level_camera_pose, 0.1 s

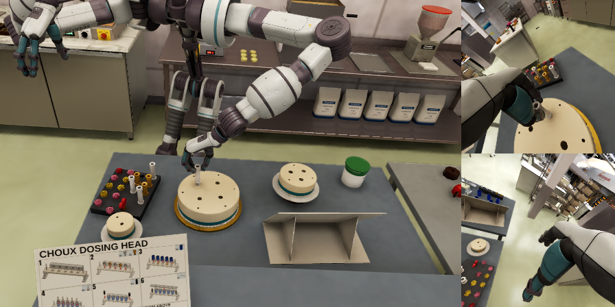R -533 468 1014, 0 100 0, -35 0 -94, 119, tips 21 -14 152, 30 130 154, 6 130 155. L -60 846 1006, 0 100 0, 100 0 8, 17, tips 21 -39 153, 30 -76 155, 6 -75 154. Base. Camera 1021, 5 61 79, 100 -8 0
R367617503500600500465500406119t500500500i500500500m500500500 L485712502500600500600500508017t500500500i500500500m500500500 B500500500

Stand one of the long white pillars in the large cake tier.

L485711501500600500600500508018t500501500m500499500
